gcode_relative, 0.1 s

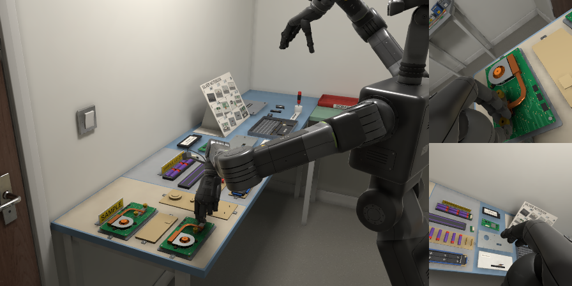R 371 7 551, 0 0 -100, 100 0 0, 96, tips 15 -12 123, 21 106 124, 4 106 125, -13 107 122, -28 104 102. L 395 412 41, 1 -1 -100, 50 -87 1, 6, tips 15 -35 124, 24 -56 126, 7 -57 125, -10 -43 56, -22 -42 51. Base. Camera -378 1147 725, 65 -66 -37, -70 -71 3

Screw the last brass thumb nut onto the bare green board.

T2 G91 G1 X0.6 Y0.3 Z-0.9 A0.0 B0.0 C0.0 S0.0
